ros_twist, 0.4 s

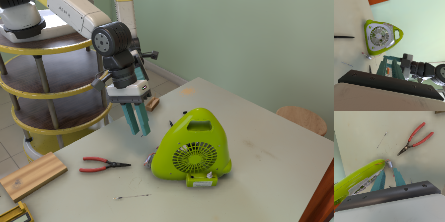R 878 -161 120, 36 4 -93, -90 -26 -35, 29. L 784 -60 172, 86 -49 -13, -8 -38 92, 18. Camera 1284 -521 603, -52 60 -60, 72 69 6

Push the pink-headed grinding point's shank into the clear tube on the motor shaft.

right_twist: {linear: {x: 0.005, y: 0.002, z: -0.002}, angular: {x: 0.00, y: 0.00, z: 0.00}}
right_gripper: {position: 0.029}
left_twist: {linear: {x: 0.000, y: 0.000, z: 0.000}, angular: {x: 0.00, y: 0.00, z: 0.00}}
left_gripper: {position: 0.018}
